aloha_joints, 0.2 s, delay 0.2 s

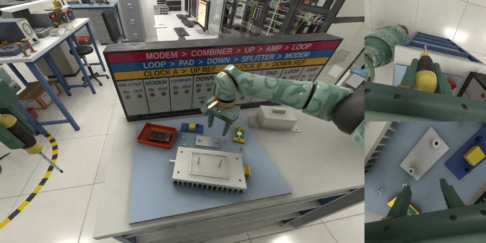R joints 91 36 -90 86 -128 103 67, 545 -200 61, 0 0 -100, 75 66 0, 56. L joints 159 57 -135 119 152 -102 173, 394 291 265, 0 0 -100, 100 4 0, 29. Torso joints 303. Base. Head -7 44. Camera 161 -10 492, 71 -9 -70, -12 -99 0
[2.771, 0.989, -2.356, 2.084, 2.650, -1.783, 3.012, 0.26, 1.586, 0.633, -1.567, 1.507, -2.228, 1.796, 1.164, 0.51, 0.303, 0.000, 0.000, 0.000, -0.124, 0.770]

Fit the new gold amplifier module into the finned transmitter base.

[2.772, 0.988, -2.356, 2.084, 2.651, -1.784, 3.013, 0.00, 1.612, 0.790, -1.615, 1.535, -2.173, 1.742, 0.768, 0.51, 0.303, 0.000, 0.000, 0.000, -0.124, 0.770]
